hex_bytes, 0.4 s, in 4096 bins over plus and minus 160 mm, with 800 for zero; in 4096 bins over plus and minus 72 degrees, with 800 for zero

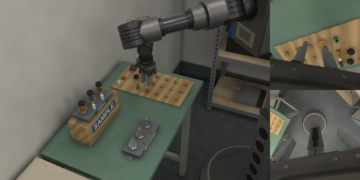R 556 647 1512, 0 100 0, 93 0 37, 110. L 6 1028 1292, 0 100 0, -51 0 86, 39. Base. Camera 1125, -3 64 77, 100 5 0

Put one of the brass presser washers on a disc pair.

80080080080080080000073F9429D4800800800A60800800800
